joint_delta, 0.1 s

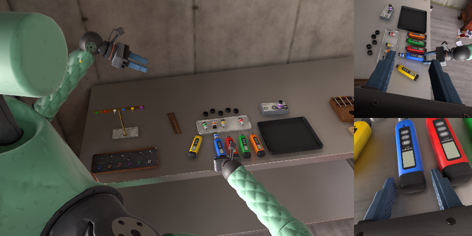R joints 49 27 -87 90 21 -23 -142, 772 114 20, 50 66 -56, 80 -61 0, 50. L joints 2 45 21 133 -103 76 -12, 620 406 461, 66 -54 -52, -63 -77 0, 48. Torso joints 926. Camera 29 -465 1085, 49 58 -66, 73 -68 -6

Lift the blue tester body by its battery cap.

R501499499499501500500460 L500500500499500500500500
